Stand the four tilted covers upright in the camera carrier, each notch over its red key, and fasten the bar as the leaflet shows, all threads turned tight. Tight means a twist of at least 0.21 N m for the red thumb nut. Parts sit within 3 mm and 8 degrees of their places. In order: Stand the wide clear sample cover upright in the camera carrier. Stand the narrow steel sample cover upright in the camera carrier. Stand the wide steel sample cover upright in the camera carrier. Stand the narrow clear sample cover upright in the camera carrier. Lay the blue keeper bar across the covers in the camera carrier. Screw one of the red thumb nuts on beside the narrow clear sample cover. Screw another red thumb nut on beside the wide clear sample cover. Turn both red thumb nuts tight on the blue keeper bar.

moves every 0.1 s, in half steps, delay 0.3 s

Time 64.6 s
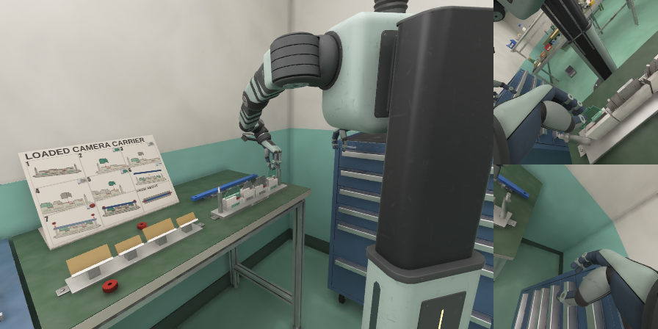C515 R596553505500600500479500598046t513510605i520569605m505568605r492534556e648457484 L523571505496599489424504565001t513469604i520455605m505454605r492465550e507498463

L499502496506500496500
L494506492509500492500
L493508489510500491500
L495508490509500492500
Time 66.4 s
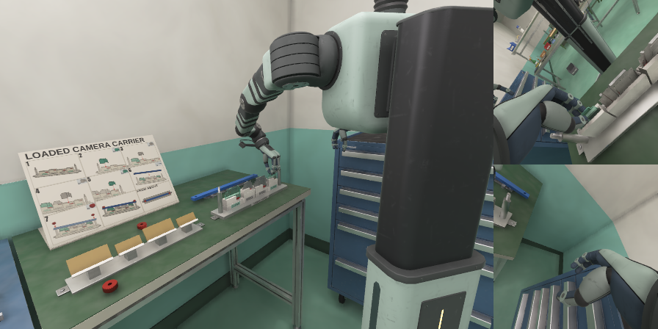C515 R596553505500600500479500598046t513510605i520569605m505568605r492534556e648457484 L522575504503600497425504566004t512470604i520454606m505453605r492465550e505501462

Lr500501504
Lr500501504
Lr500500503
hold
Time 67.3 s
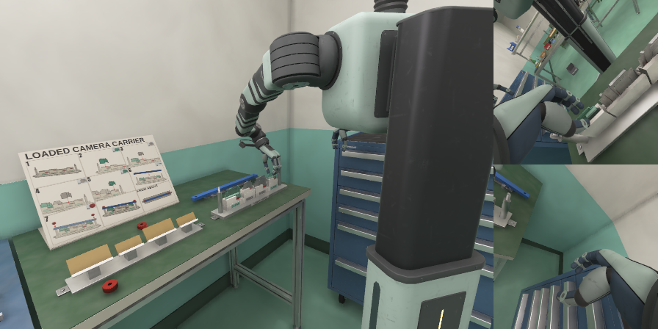C515 R596553505500600500479500598046t513510605i520569605m505568605r492534556e648457484 L522575504503600497425504566018t512476604i520445606m505445605r492466555e505501462

L504468489502466501500t500511500i500489500m500489500
L508472484500452500500
L510478482498440499500
L510482484500434500500
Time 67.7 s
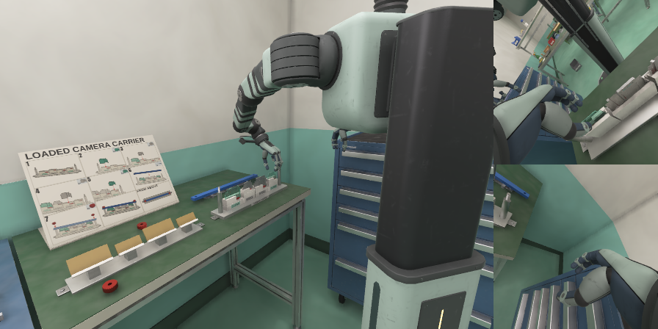C515 R596553505500600500479500598046t513510605i520569605m505568605r492534556e648457484 L523570504503600498418504557034t512483604i520437606m505437605r492466555e503495463

L507482485501434503500
L508484484501436503500
L508484484500436500500
L507484485499436502500
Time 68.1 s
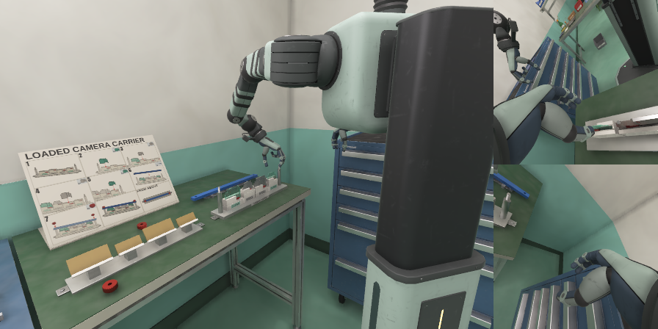C515 R596553505500600500479500598046t513510605i520569605m505568605r492534556e648457484 L524566501504600499401504516045t512489604i520432606m505432605r492466555e506476465

L509486486499436502500
L511486487499436502500
L509484486499436502500
L509484486499436502500
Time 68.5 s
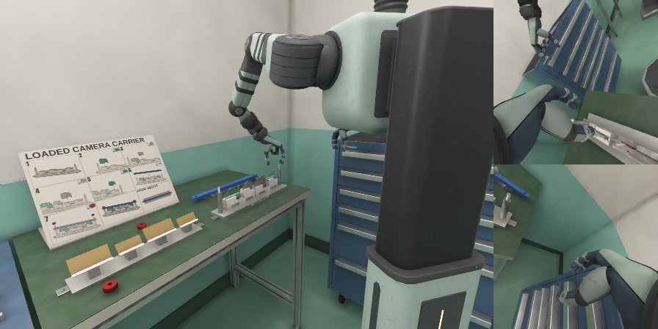C515 R595553505500600500479500598046t513510605i520569605m505568605r492534556e648457484 L526563499503600500405503468045t512489604i520432606m505432605r492466555e510460463

L509484486499436502500
L508484488501436503500
L508486488501436503500
L509486486499436502500e541468484
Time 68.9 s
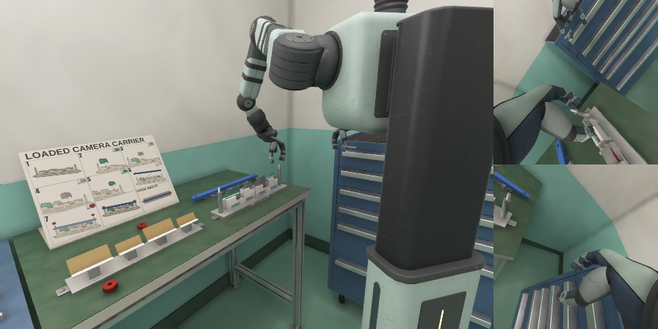C515 R596553505500600500479500598046t513510605i520569605m505568605r492534556e648457484 L528560496502600501432502427045t512489604i520432606m505432605r492466555e515450460

L507484485497436501500e534468482
L506484487497436501500e529472482
L506486487499438502500e525482487
L505488491499448502500e522492492
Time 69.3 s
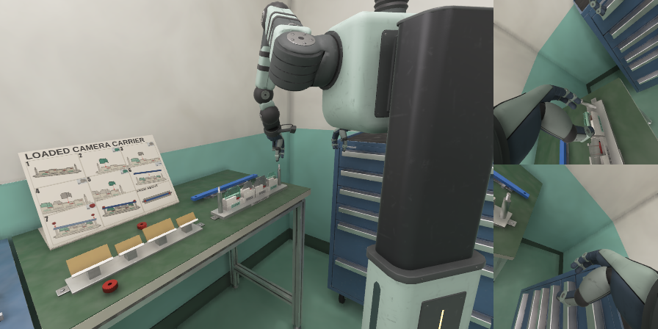C515 R596553505500600500479500598046t513510605i520569605m505568605r492534556e648457484 L530556494501600501474501404045t512489604i520432606m505432605r492466555e523442457

L503490492499460502500e518498498
L499494496499478502500e511500499
hold
hold
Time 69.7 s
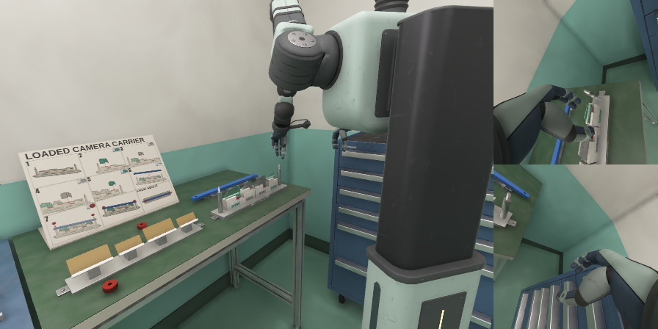C515 R596553505500600500479500598046t513510605i520569605m505568605r492534556e648457484 L532554492501600500515500401045t512489604i520432606m505432605r492466555e529438453

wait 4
L498500499
hold
hold
hold
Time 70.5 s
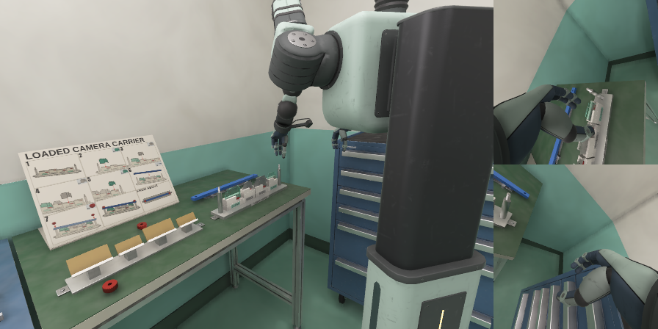C515 R596553505500600500479500598046t513510605i520569605m505568605r492534556e648457484 L532553491500600500521500402045t512489604i520432606m505432605r492466555e530437453

B501500503
B504499512
B507499525
B511498538
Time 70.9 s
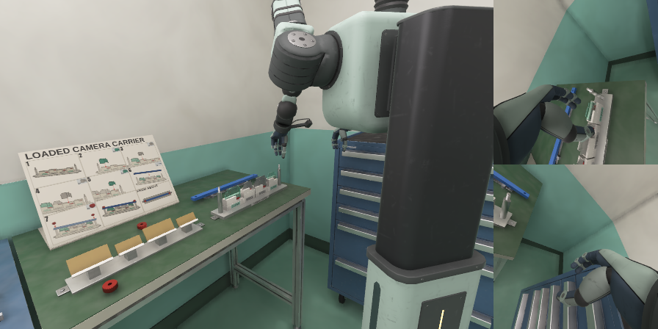C515 R596553505500600500479500598046t513510605i520569605m505568605r492534556e648457484 L531553492500600500521500402045t512489604i520432606m505432605r492466555e530438453

B514498550
B517498559
B518498566
B520498571
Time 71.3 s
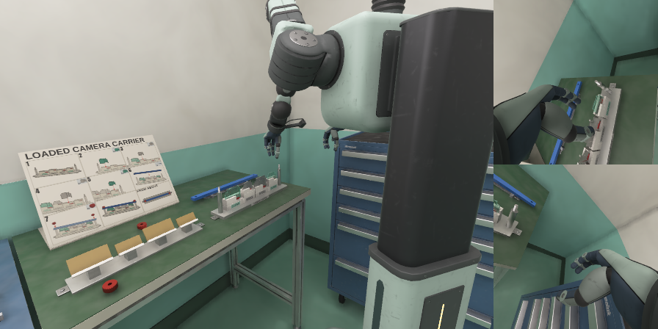C515 R585553510500600500471500596046t513510605i520569605m505568605r492534556e641457491 L522553490500600500529500404045t512489604i520432606m505432605r492466555e526438453

B521498575
B521497575
B520497573
B519498567
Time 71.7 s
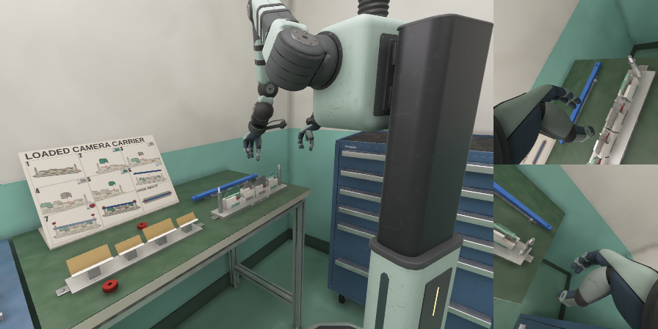C515 R559553516500600500452500588046t513510605i520569605m505568605r492534556e618457509 L501553484500600500548500412045t512489604i520432606m505432605r492466555e513438448

B517498560
B514498551
B511499541
B508499528
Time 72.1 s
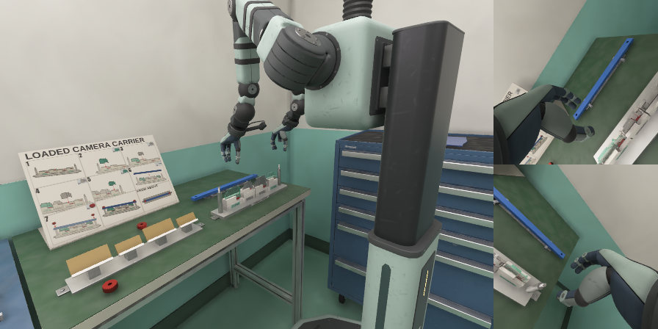C515 R531553517500600500434500575046t513510605i520569605m505568605r492534556e590457523 L481553474500600500566500425045t512489604i520432606m505432605r492466555e500438441

B504499515
hold
hold
hold
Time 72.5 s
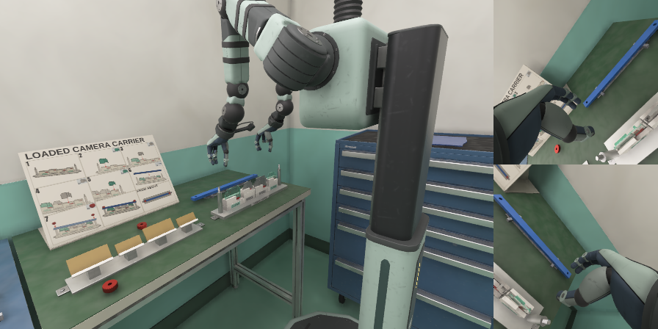C515 R516553515500600500426500567046t513510605i520569605m505568605r492534556e572456528 L472553466500600500574500433045t512489604i520432606m505432605r492466555e494438435

hold
hold
R488516511 L490516511e476520502
R478534527 L480534527e456542504
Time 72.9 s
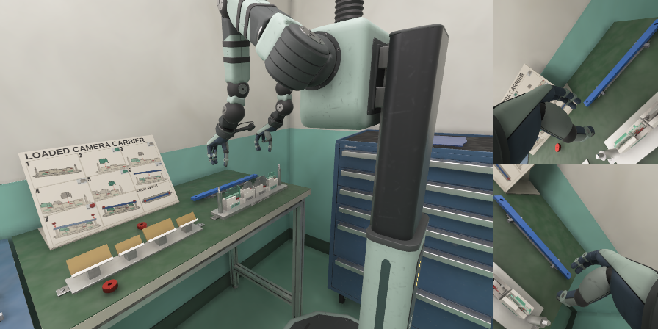C515 R516553515500600500426500567046t513510605i520569605m505568605r492534556e571456528 L472553466500600500574500433045t512489604i520432606m505432605r492466555e493438434

R470552540 L470552540e457560515
R462562550 L462562550
R459566554 L461566554
R459564552 L463566553
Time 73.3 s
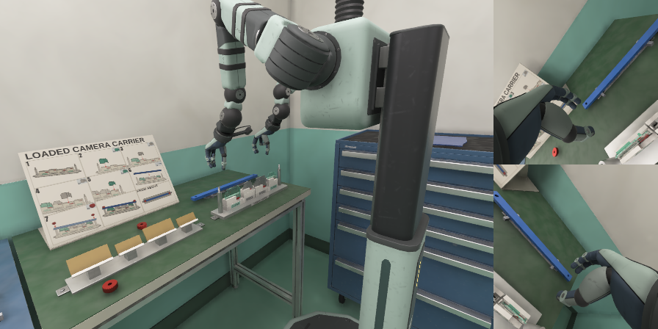C515 R513558519500600500426500567046t513510605i520569605m505568605r492534556e570460529 L469558470500600500574500433045t512489604i520432606m505432605r492466555e489442435

R467552542 L469552542
R475538530 L477538530
R487520515 L489520515
hold
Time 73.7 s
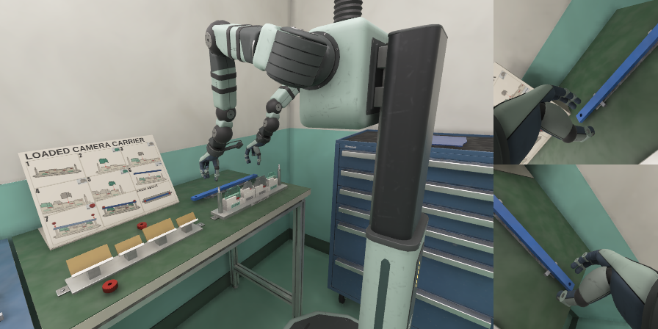C515 R504573531501600500426500567046t513510605i520569605m505568605r492534556e567471530 L460573482500600499574499433045t512489604i520432606m505432605r492466555e483458440

hold
hold
hold
hold
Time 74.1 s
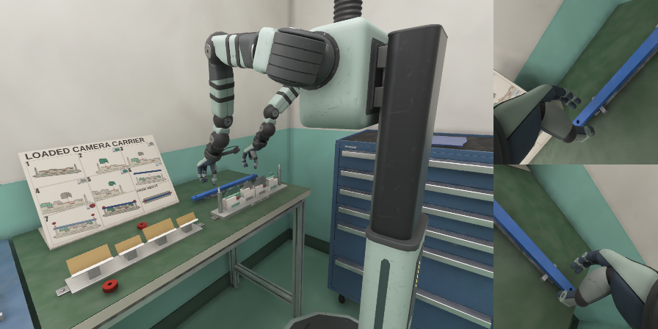C515 R501577534501600500426500567046t513510605i520569605m505568605r492534556e564475529 L457577485500600500574500433045t512489604i520432606m505432605r492466555e482464442

hold
hold
R499498496
R500498494
hold
